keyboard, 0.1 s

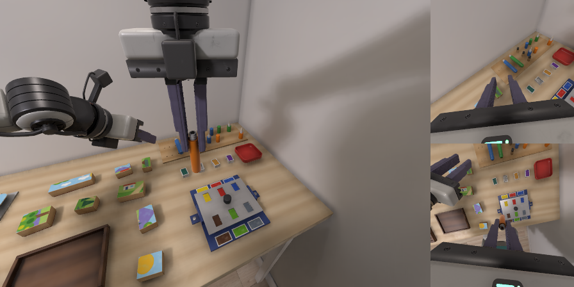R -39 174 224, 0 100 0, 100 0 4, 18. L -212 283 387, 13 72 68, 98 -1 -18, 34. Base. Head -12 38. Camera 1271, 0 62 79, 100 0 0

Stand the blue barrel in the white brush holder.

R> x5 L> d15 f11 w14 k3 q6
